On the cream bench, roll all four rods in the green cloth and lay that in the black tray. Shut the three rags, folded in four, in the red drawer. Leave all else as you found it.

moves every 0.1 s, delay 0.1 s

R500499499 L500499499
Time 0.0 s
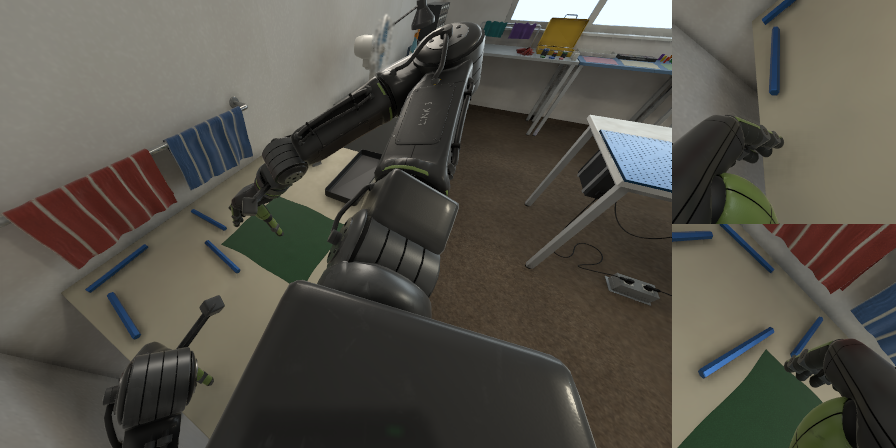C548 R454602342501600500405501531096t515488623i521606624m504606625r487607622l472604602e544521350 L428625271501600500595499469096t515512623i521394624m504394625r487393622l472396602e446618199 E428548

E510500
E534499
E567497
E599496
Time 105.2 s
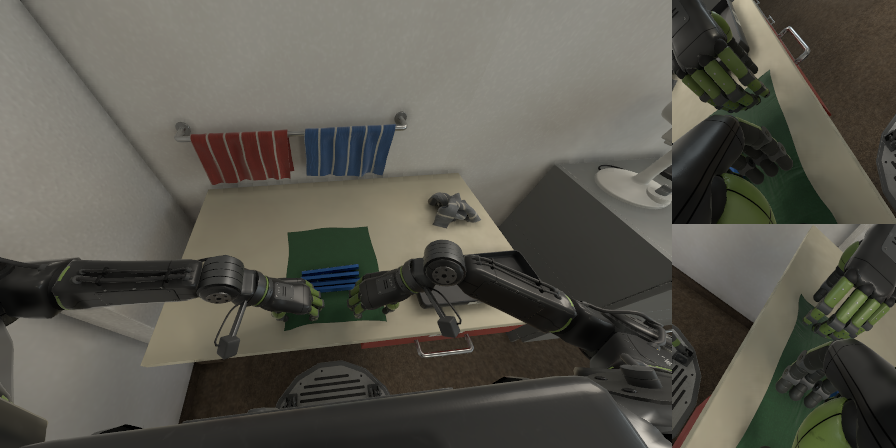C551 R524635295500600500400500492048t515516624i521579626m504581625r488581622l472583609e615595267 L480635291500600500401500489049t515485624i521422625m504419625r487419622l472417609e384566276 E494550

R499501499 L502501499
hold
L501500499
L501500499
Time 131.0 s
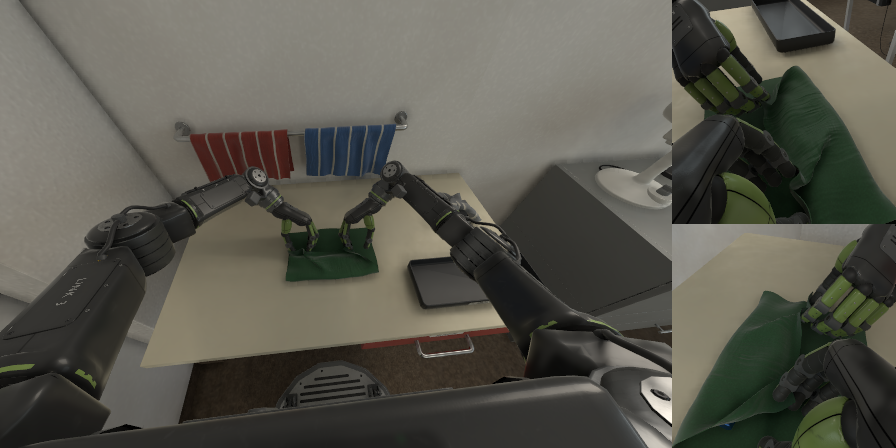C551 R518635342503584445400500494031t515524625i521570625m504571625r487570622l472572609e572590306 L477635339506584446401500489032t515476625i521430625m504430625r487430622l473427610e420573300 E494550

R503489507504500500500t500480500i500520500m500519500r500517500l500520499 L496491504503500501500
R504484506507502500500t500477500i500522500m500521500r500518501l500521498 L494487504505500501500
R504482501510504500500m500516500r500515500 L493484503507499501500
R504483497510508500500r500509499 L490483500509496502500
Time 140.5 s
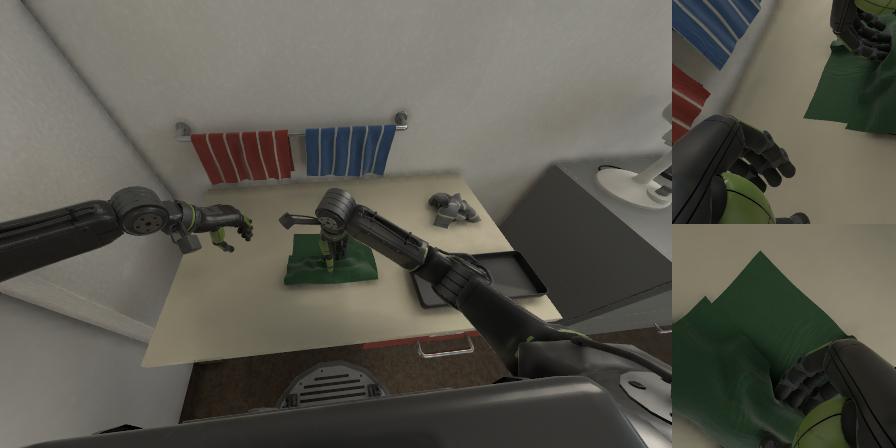C551 R498634326505588453492547588030t516527623i521571625m504572625r488572621l472574609e565603298 L440616331500600500436500423032t515476625i521430625m504430625r487430622l473427610e374549259 E494550

R501497504491500500500t500509498i500493499m500494499r500495500e499484513
R501497504491500499500t500508498i500493499m500494499r500495500l500495500e499484513
R501497504491500499500t500506499i500495499m500495500r500495500l500495500e497484512
R500498503493500500500t499493503i500504502m500502502r500498500l500497500e497488509
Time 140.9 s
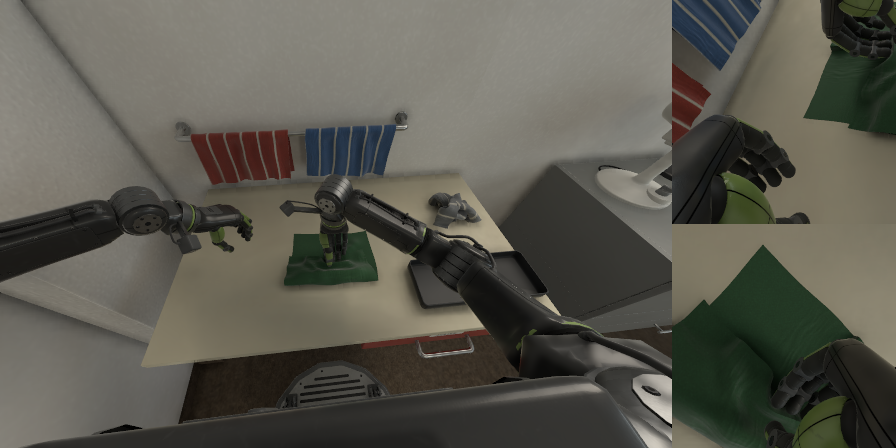C551 R498632328506580441492560580011t516537621i521562623m504565623r488565621l473567609e565596304 L440616331500600500436500423032t515476625i521430625m504430625r487430622l473427610e374549259 E494550

R500498501497500500500t499488504r500504500l500504500
R501499499i500506502
hold
Ri500502500m500501500r500502500l500502500 Lt500502500i500498500m500498500r500498500l500499500
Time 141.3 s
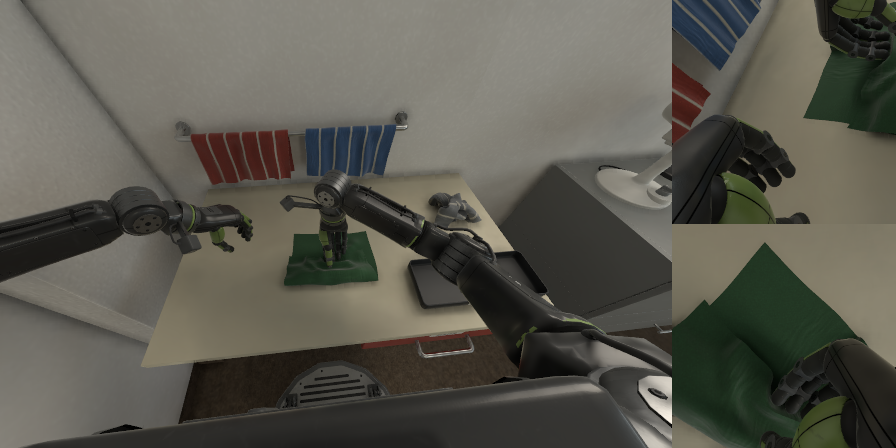C551 R498632328506577437493564577025t515527624i521567626m504567626r488567621l473569609e564593306 L440616331500600500436500423032t515476625i521430625m504430625r487430622l473427610e374549259 E494550

R501497503502500500500t500487500i500513500m500513500r500512500l500512500e501495503 L501499500500501500500t500511500i500489500m500489500r500488500l500489500
R501494509504500501500t500486500i500514500m500514500e504488507 L502499501500502500500t500511500i500489500
R503491512507499502500r500512500e508487507 L504499502500504500500
R506489512509498502500l500505500 L504500504500505500500
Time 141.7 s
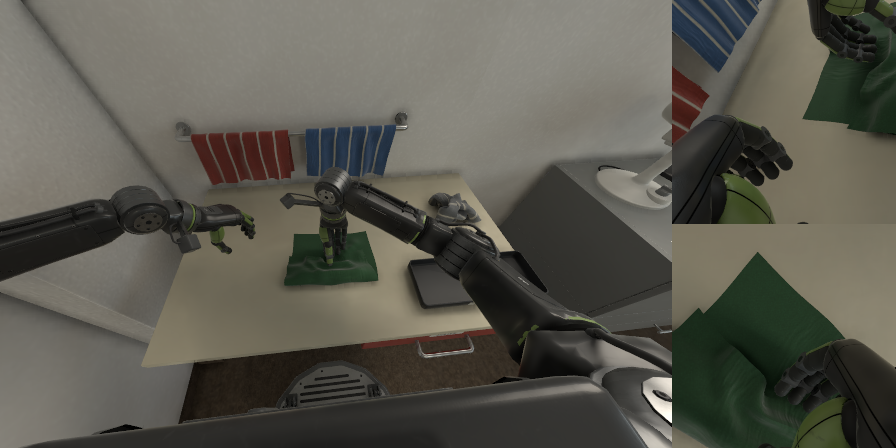C551 R498631331506580440492560580048t515516625i521579626m504579626r488578622l472580609e565591307 L440616331500600500434500425050t515485625i521420625m504420625r487419622l473417610e374549260 E494550

R508489511510494503500 L505500505500507500500
R508489509509489503500 L506500505501508500500
R507491506508486503500l500501500 L506500505501508501500
R506493504507485503500 L506500505500508501500
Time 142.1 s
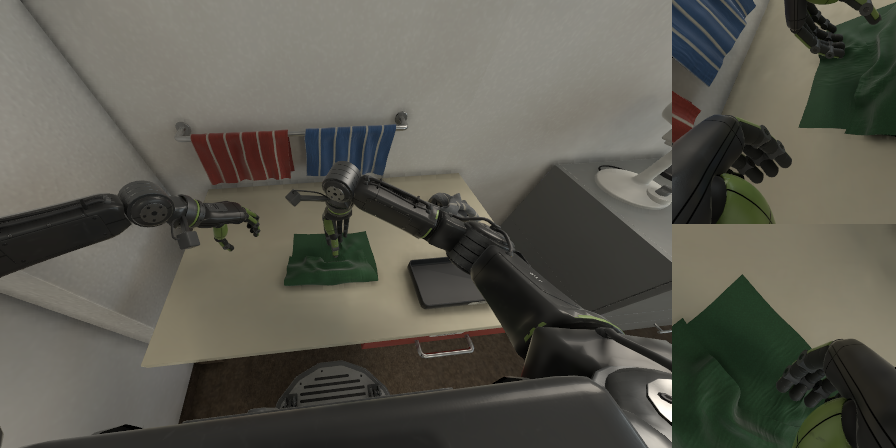C551 R500627336509588453480548585054t515513625i521581626m504581626r488582622l472584609e570588308 L442617334500600500426500432054t515487625i521419625m504419625r487418622l473416610e375550263 E494550

R506495503506485502500 L506501505500508500500
R505495502505485502500 L507501505500509500500
R505495501504484501500 L507501505500509500500
R505496501504484501500 L507500505500508500500
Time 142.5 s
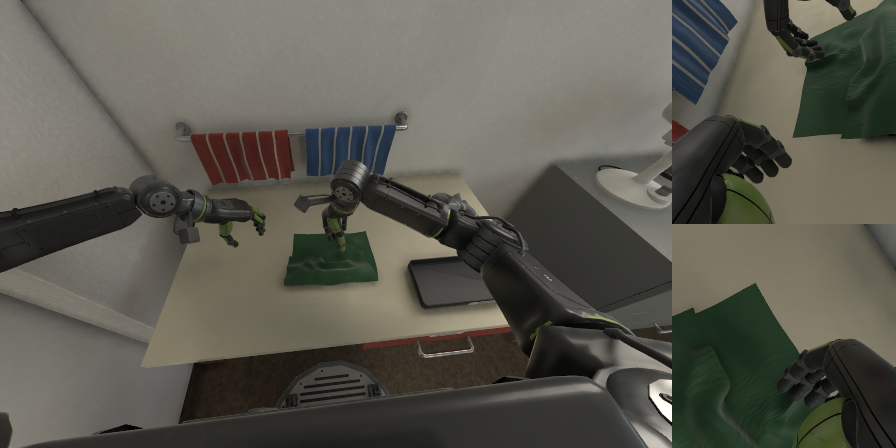C551 R503625338516592463459540582054t515512625i521581626m504581626r488582622l472584609e575586308 L445617337500600500418500443054t515487625i521419625m504419625r487418622l473416610e377551267 E494550

R505497502504484502500 L508501504500508500500
R506497502503484502500 L508501504500508500500
R506497502503484502500 L508501504500508501500
R506497502504485502500 L508501504500508500500
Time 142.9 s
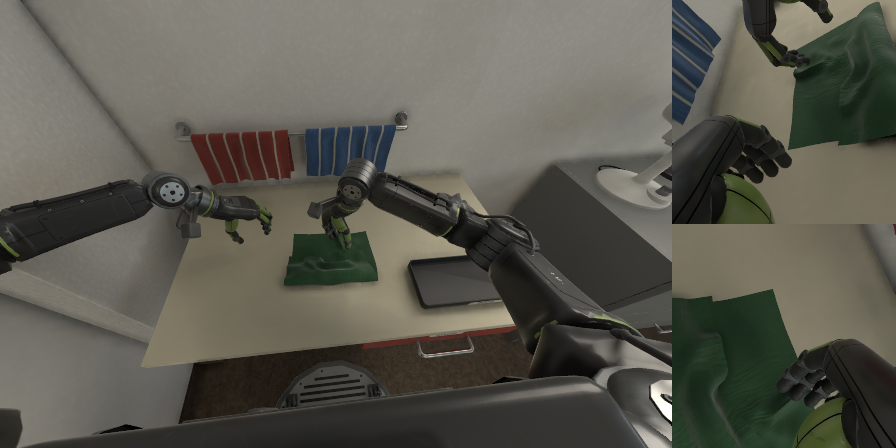C551 R505624340522594472439535571054t515512625i521581626m504581626r488582621l472584609e578585308 L447618339500600500412500453054t515487625i521419625m504419625r487418622l473416610e380552271 E494550

R506498503504485502500 L509502504500509500500
R507499504504484502500 L509502505501509500500
R507499505504484503500 L509502505501508500500
R508499505503485504500 L510502504500508500500e510501513
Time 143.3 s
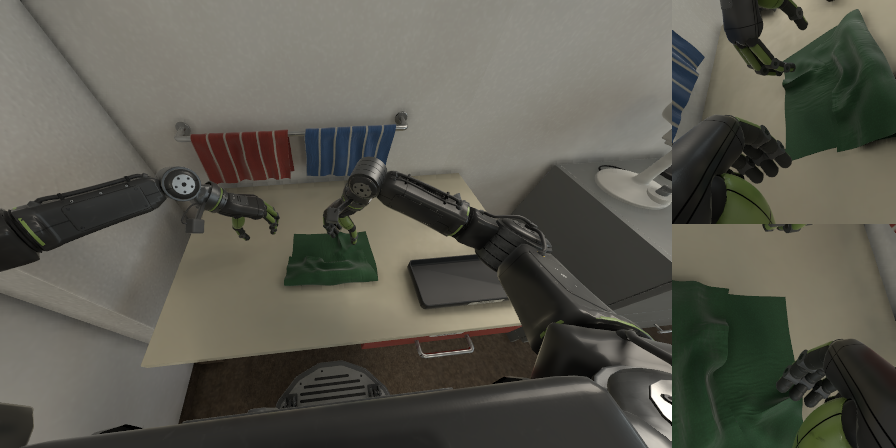C551 R507624342524596484422529556054t515512625i521581626m504581626r488582621l472584609e582584306 L451620341500600500406500465054t515487625i521419625m504419625r487418622l473416610e383554276 E494550

R508499504502485504500 L510502504500508501500
R508500505502484504500 L510501504500508501500
R508500506502484504500 L510502504500508500500
R508500505502485504500 L510503505500508500500
